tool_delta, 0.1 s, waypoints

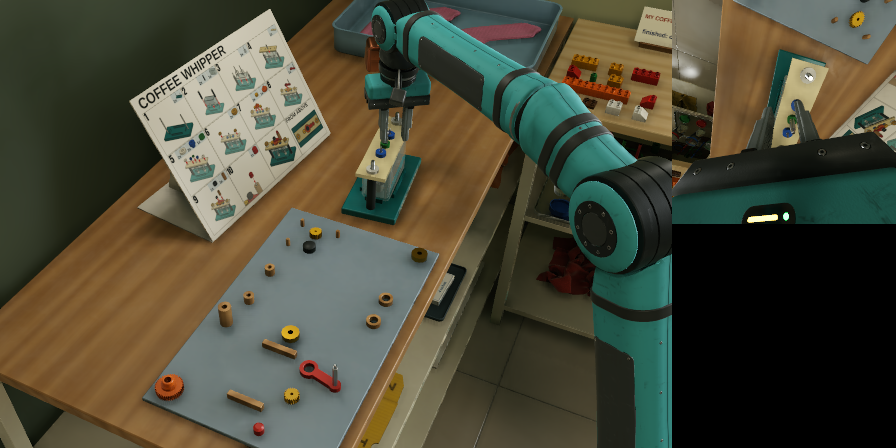R 114 813 1164, 0 100 0, -99 0 -16, 29. Camera 980, 0 67 75, 100 -1 0

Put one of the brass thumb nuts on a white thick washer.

R522498507499500477500
